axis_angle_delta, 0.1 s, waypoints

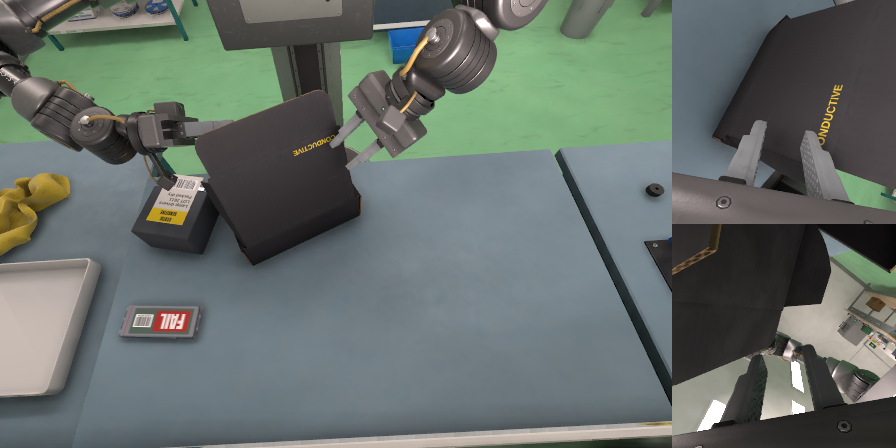R 473 -96 225, 0 100 0, -68 0 -73, 34. L 520 91 200, 0 -64 -77, -71 -54 45, 34. Base. Camera 879 79 614, -48 -2 -88, 5 100 -5

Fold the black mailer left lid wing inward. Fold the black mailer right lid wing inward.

right position: 0.0 0.0 0.0; rotation: -0.22 -0.87 -0.43 0.3
left position: 0.0 0.0 0.0; rotation: 0.30 -0.37 -0.88 0.4
base: 0.0 0.0 0.0
